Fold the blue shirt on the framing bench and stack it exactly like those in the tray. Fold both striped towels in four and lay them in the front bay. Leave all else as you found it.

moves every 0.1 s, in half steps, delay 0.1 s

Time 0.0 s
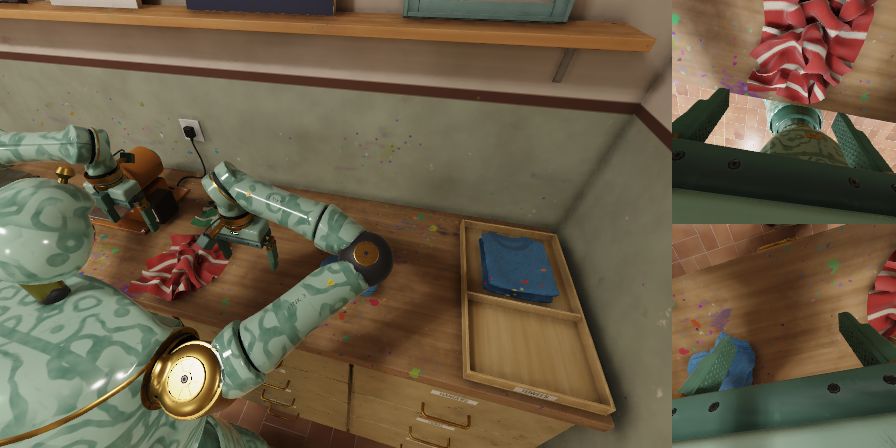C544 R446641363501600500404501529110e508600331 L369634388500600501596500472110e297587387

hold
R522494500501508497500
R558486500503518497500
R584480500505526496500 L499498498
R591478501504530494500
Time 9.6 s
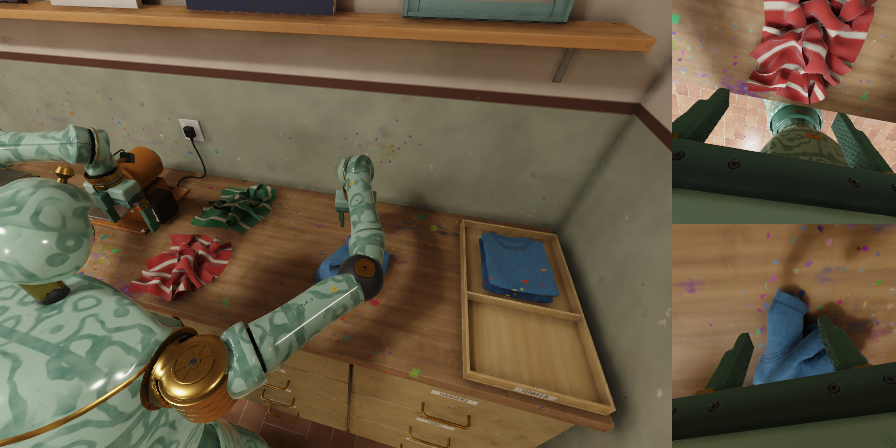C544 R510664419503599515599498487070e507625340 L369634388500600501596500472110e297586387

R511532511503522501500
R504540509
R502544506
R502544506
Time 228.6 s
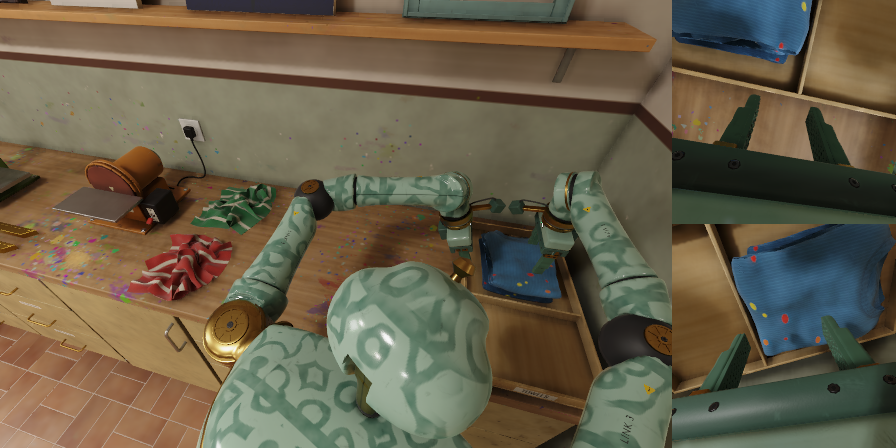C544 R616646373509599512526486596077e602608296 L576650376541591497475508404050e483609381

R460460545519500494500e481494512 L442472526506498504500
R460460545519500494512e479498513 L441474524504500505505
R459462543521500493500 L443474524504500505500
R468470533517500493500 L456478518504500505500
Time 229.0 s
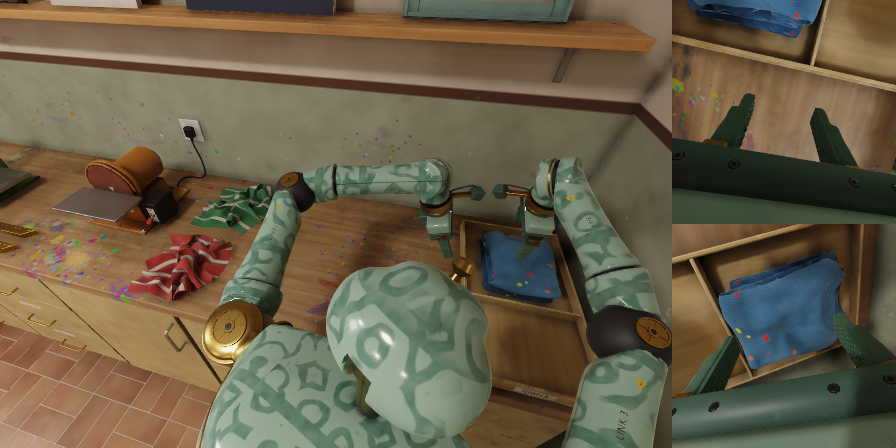C544 R608638382513596526525472593100e599606298 L564644381539592501475511404060e473606384

R483484516 L477488507
hold
hold
L500500500
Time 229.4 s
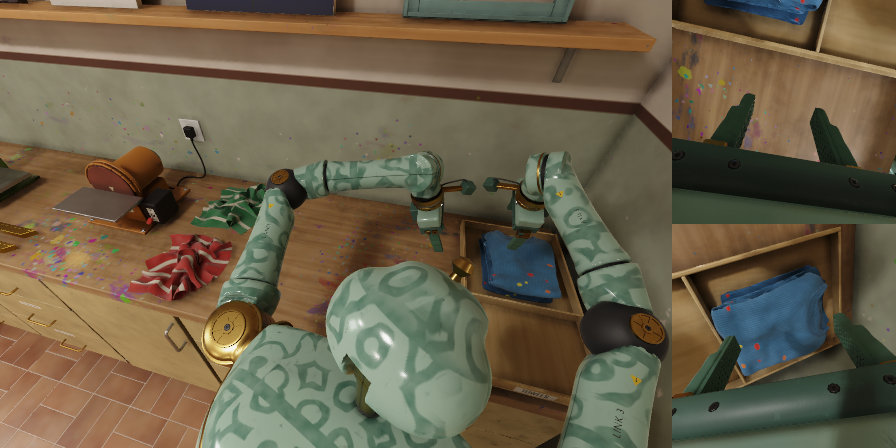C544 R605635385515594531524466591100e597605300 L560642383537593502475512404060e468604384

hold
R501500497500502500500
R504504490497512503500
R507510480493524505500
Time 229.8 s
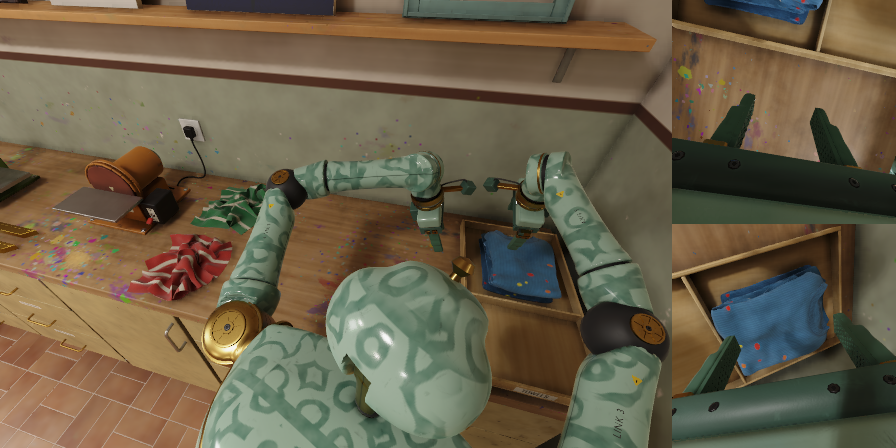C544 R605635385516594530526467591100e597605300 L559642383537593502475512404060e468604384

R509512475490530506500 L499498498
R509512475490532506503
R509512475490532506500
R508512473490532506500
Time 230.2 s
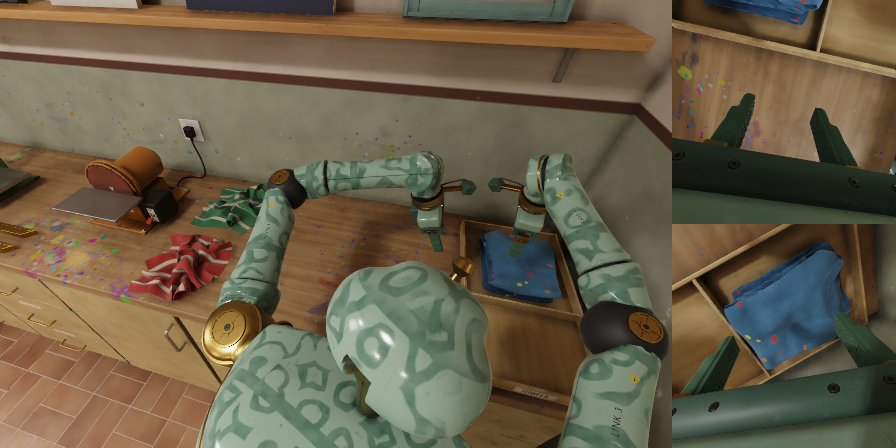C544 R607638380517596520546474585103e596605300 L559642383537593502475512404060e468604384

R508512473490532506500
R506512474492530506500
R507512475492530506500
R509512475490532506503
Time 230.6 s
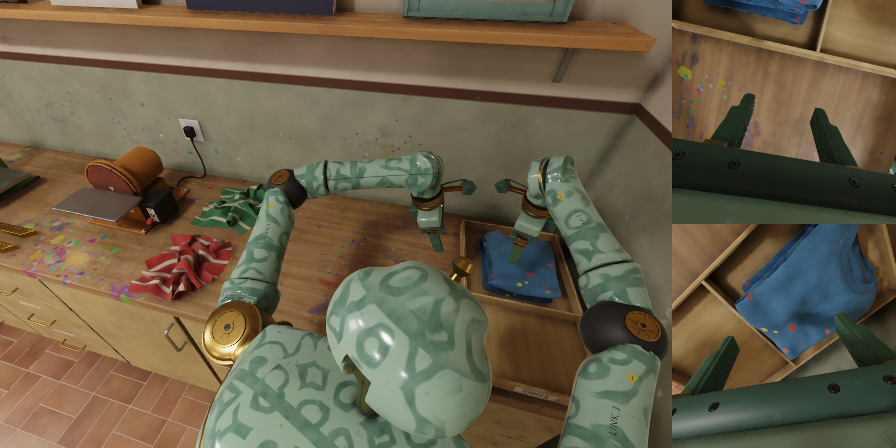C544 R608641375515598510565482574103e596605300 L559642383537593502475512404060e468604384

R508512473490532506500
R506512474490532506500
R506512474490530506500
R505512476490530506500
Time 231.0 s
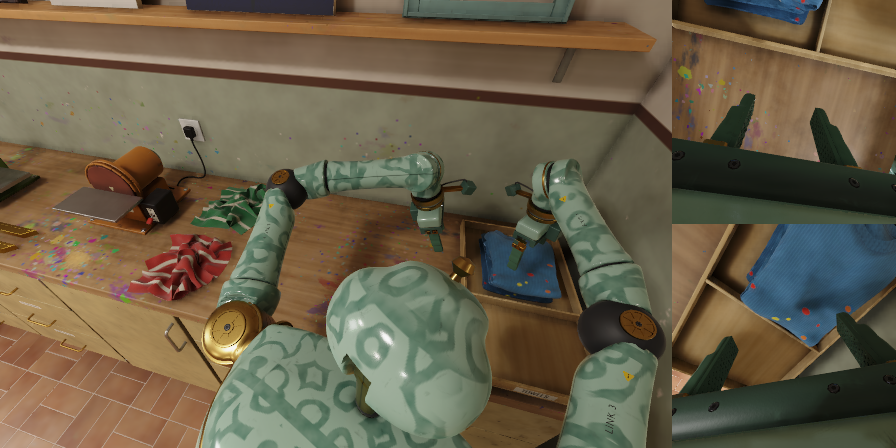C544 R610643370512599500581491558106e596605300 L560642383537593502475512404060e468604384

R507512475490532506500
R506510474490532506500
R506510474492532506500
R506512474492530506503
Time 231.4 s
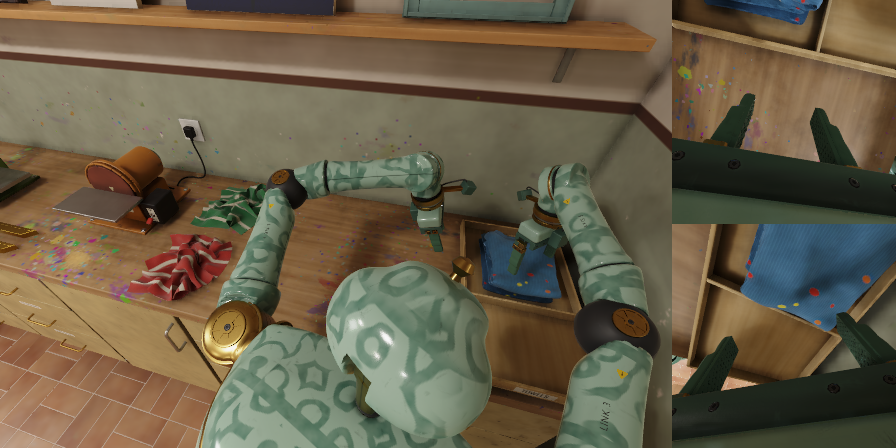C544 R612646365506599490592498538106e595606301 L560642383537593502475512404060e468604384

R505512474490530506500
R505512476490532506500
R505512476490532506500
R505514476492530506500
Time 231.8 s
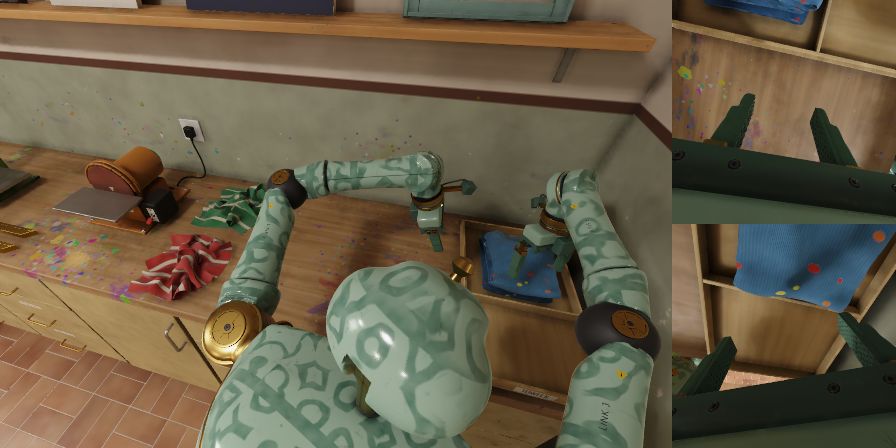C544 R613648361499599484598504519109e596608301 L560642383537593502475512404060e468604384

R504524479494530502500
R502534484497528497500
R504542488498526494500
R502542488500526494500
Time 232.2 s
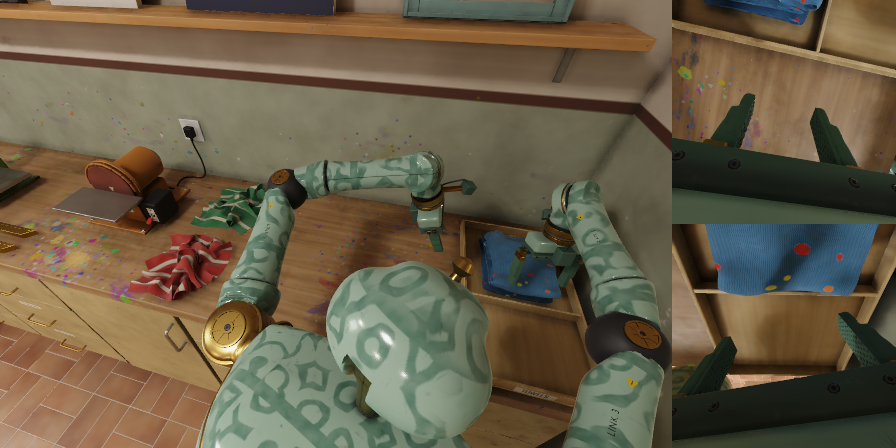C544 R614655357494598480600505495109e600611298 L560642383537593502475512404060e468604384

R504542488500526494500
R504542488500524494500
R501542493498516496500
R499540498
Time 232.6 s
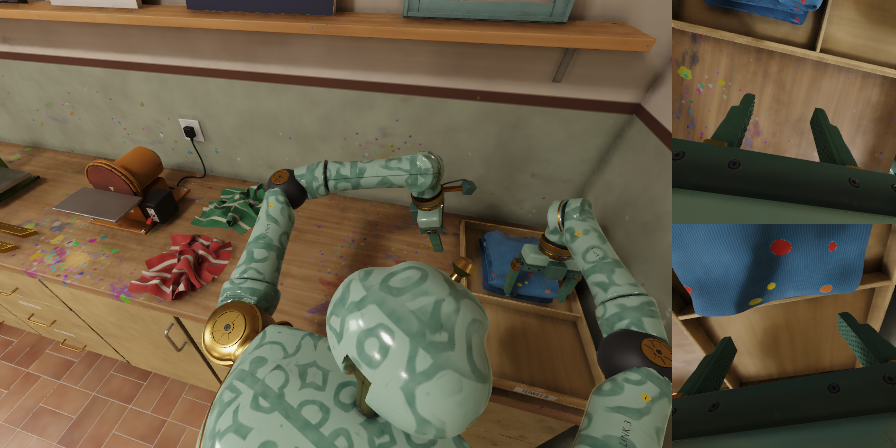C544 R615663355495598480598501479109e606617295 L560642383537593502475512404060e468604384

R499540503
R499538503
R500522504502500499500
R501508508504500498500
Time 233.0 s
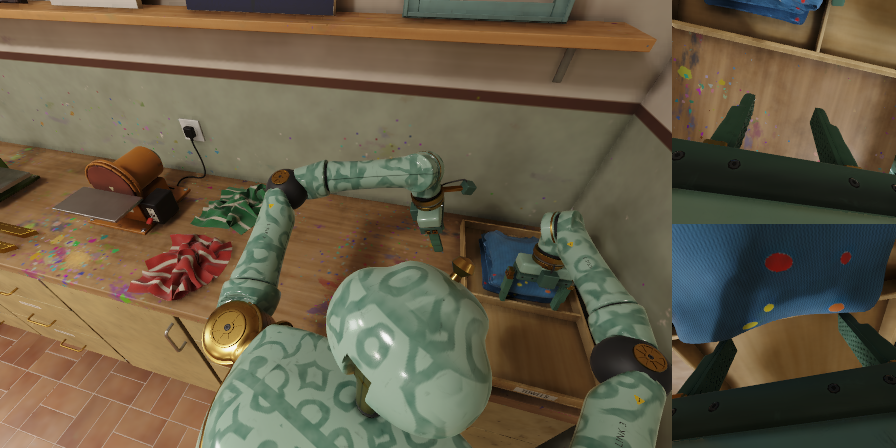C544 R615672355495598480597500476109e607622295 L560642383537593502475512404060e468604384

R502498510
R502498510504500498500
R502498510504500500500
R501498508504500500500
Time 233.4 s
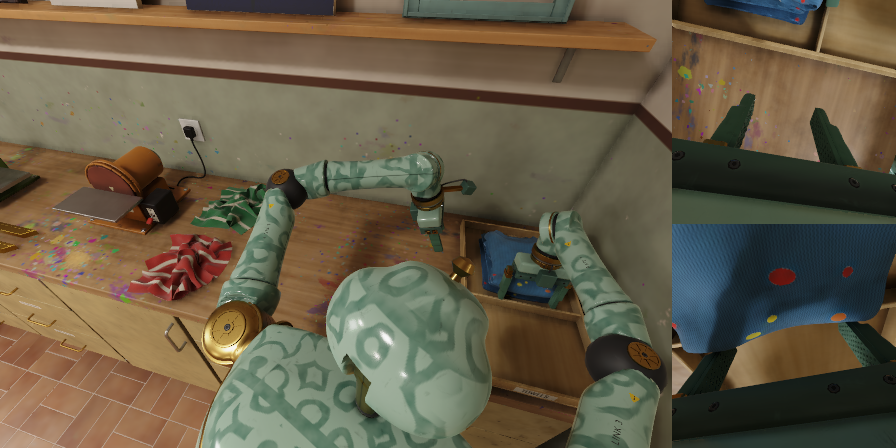C544 R615672357496598482597500476109e605623296 L559642383537593502475512404060e468604384

R501498508504500498500
R502498510504500498500
R502498510504500498500
R502498510
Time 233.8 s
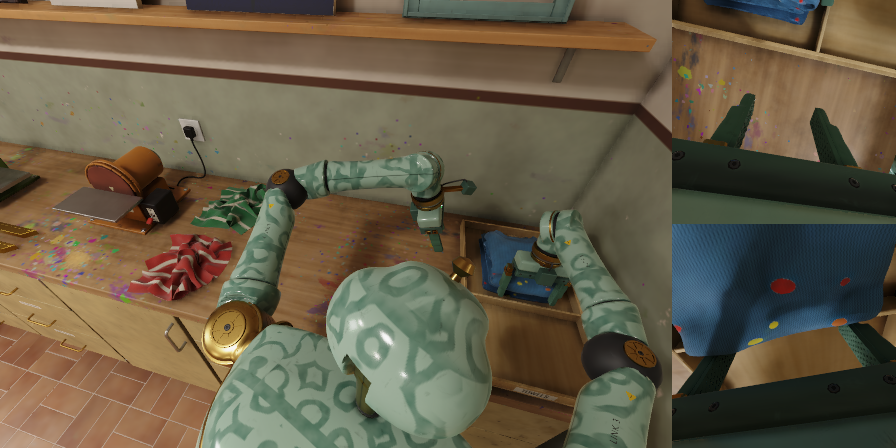C544 R616672359496599485597500476109e605623297 L560642383537593502475512404060e468604384

R502500510504500498500
R502500510
R501498508504498498500
R501498508504498498500
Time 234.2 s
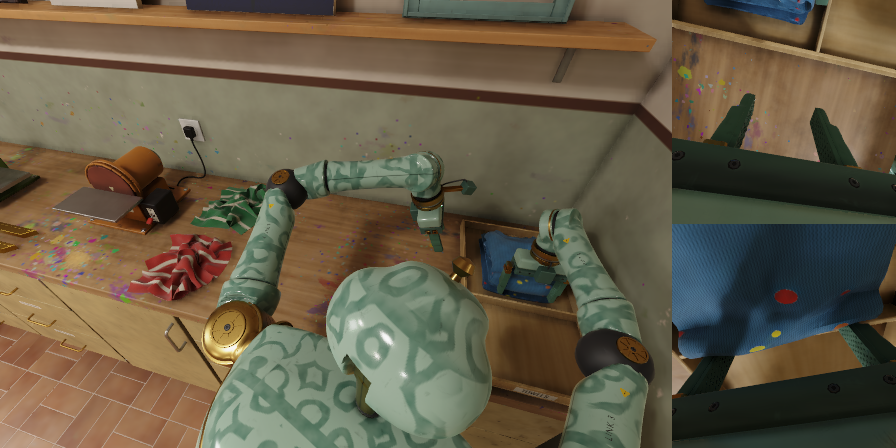C544 R616672361497599486597500476109e603623298 L560642383537593502475512404060e468604384

hold
R501500502
hold
hold
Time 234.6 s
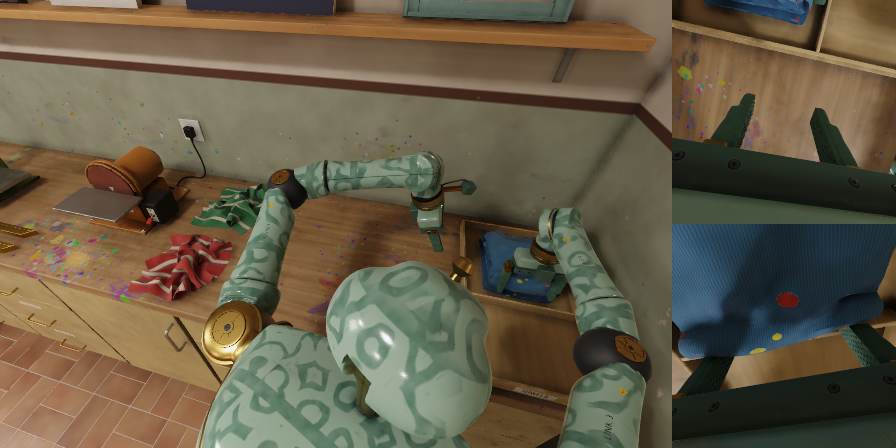C544 R617672362497599488597500477109e602623299 L560642383537593502475512404060e468604384

R497498488498500501500
R493498479494500502500
R494498474493500503500
R494498474492500501500
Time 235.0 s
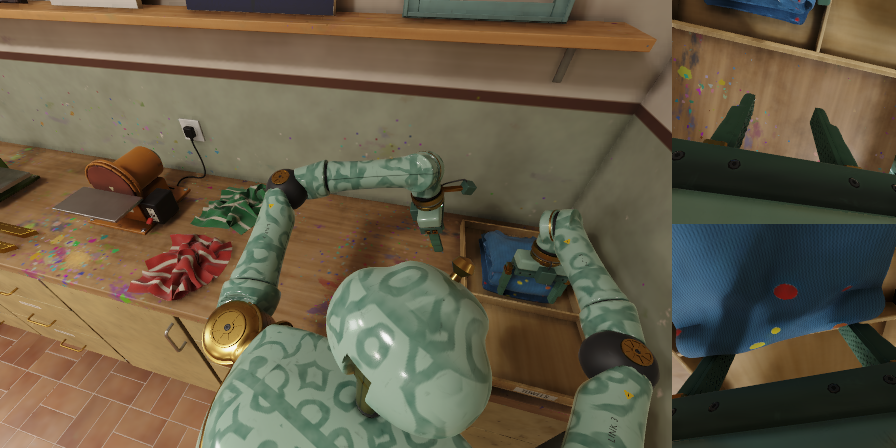C544 R616672360496599486597500477109e604623297 L560642383537593502475512404060e468604384

R494498474492500501500
R492494475493500503500
R493468483
R494440490
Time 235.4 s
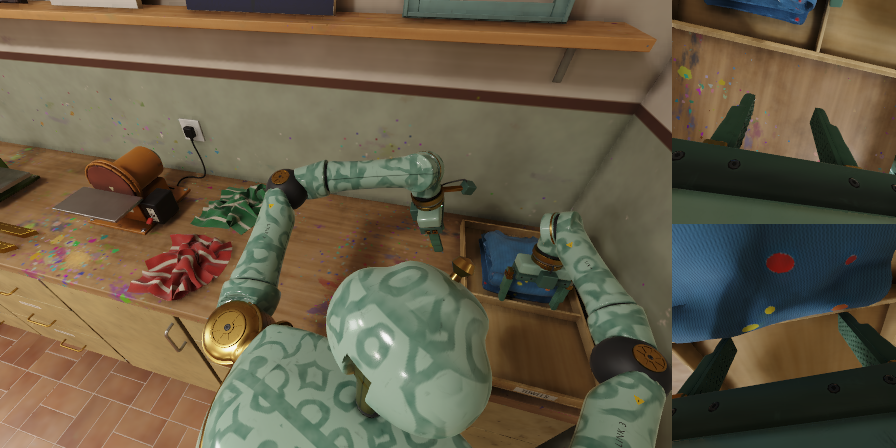C544 R615671355495598480597500477109e607622295 L560642383537593502475512404060e468604384

R493422494
R493426494
R497452497
R497482499
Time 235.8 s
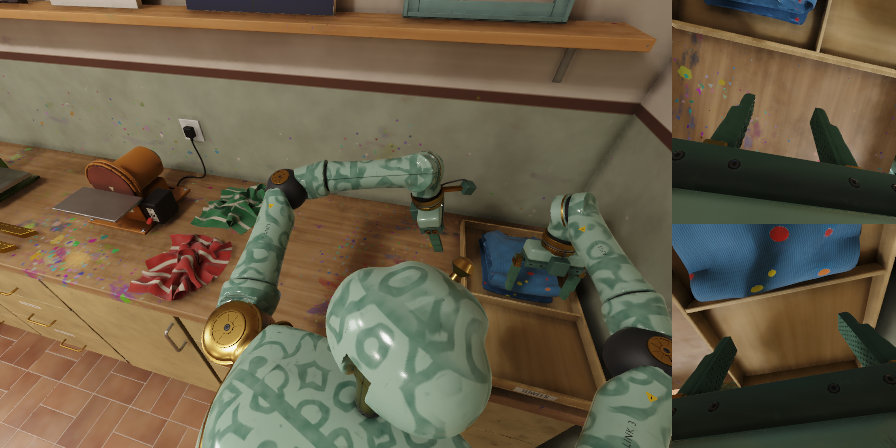C544 R614657354495598481597501477109e606614294 L559642383537593502475512404060e468604384

hold
R499500498
R500500500
R505504517509500496500
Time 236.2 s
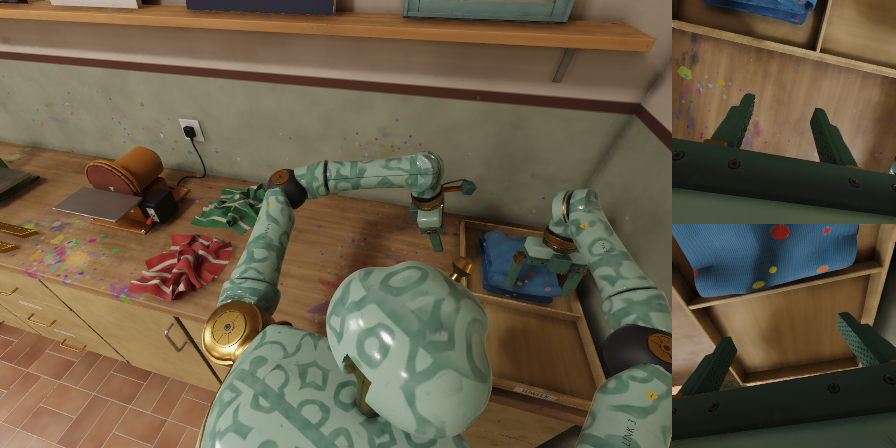C544 R614656354495598480597501477109e606612294 L560642383537593502475512404060e468604384

R512508539519500494500
R513510549526500494500
R514508550526500494500
R514508550526500494500
